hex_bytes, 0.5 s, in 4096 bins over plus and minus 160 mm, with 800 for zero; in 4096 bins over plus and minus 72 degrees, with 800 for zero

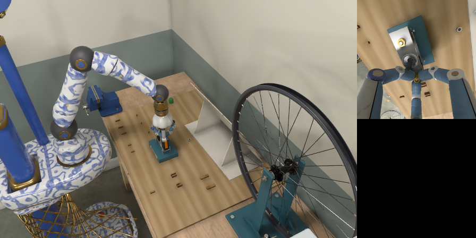R -110 1007 1020, 0 100 0, 91 0 -42, 9, tips 0 -12 132, 11 6 133, -11 6 133. Base. Camera 1140, -3 66 75, 100 4 0

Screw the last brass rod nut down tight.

7FD7FE8077FD802289E6D8007E280281880A8037F2806803800800800
